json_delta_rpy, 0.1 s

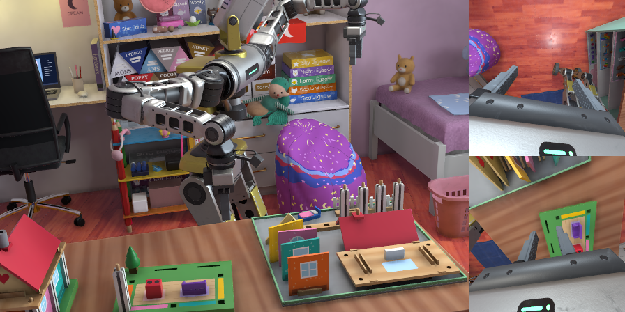R 234 -551 982, 1 1 -100, 42 -91 -1, 37. L 363 420 1151, 0 0 -100, 0 -100 0, 110. Base. Camera 751 -1679 1608, -37 86 -36, 93 37 -6

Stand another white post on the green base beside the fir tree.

{"right": {"position": {"x": 14.7, "y": 20.6, "z": 1.4}}}
